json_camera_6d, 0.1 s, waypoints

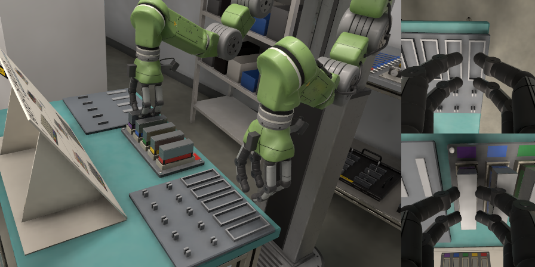R -153 -63 1008, -13 87 48, 54 47 -70, 16, tips 18 -16 145, 18 16 146, -18 16 146, -18 -16 145. L 112 107 721, -10 86 51, 52 48 -71, 13, tips 19 14 146, 18 -15 146, -18 -15 146, -18 15 146. Base. Camera 542, 10 -86 -51
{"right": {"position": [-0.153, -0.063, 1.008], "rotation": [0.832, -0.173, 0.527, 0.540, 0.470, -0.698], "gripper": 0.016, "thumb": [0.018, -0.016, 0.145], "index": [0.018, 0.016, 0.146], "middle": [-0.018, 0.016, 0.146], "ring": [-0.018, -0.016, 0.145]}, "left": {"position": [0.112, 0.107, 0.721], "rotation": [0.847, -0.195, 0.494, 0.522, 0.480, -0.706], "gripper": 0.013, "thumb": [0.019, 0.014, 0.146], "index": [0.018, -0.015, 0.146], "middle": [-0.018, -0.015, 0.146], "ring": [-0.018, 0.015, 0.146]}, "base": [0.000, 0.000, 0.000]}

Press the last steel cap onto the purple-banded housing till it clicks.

{"right": {"position": [-0.154, -0.051, 1.015], "rotation": [0.834, -0.194, 0.516, 0.541, 0.470, -0.697], "gripper": 0.001, "thumb": [0.018, 0.014, 0.129], "index": [0.018, -0.027, 0.118], "middle": [-0.018, -0.026, 0.119], "ring": [-0.018, 0.026, 0.118]}, "left": {"position": [0.112, 0.107, 0.721], "rotation": [0.848, -0.195, 0.494, 0.521, 0.480, -0.706], "gripper": 0.013, "thumb": [0.019, 0.014, 0.146], "index": [0.018, -0.015, 0.146], "middle": [-0.018, -0.015, 0.146], "ring": [-0.018, 0.015, 0.146]}, "base": [0.001, -0.001, 0.000]}
